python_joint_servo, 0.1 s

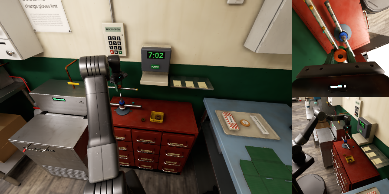R joints 18 59 40 0 80 -47, 700 -276 214, 0 0 -100, -48 88 0, 35. Torso joints 482. Base. Camera -93 -46 756, 68 -40 -62, -51 -86 0
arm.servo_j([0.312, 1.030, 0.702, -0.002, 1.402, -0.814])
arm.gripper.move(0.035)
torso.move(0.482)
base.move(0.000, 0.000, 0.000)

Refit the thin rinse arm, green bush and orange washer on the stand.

arm.servo_j([0.320, 0.966, 0.813, -0.001, 1.358, -0.831])
arm.gripper.move(0.000)
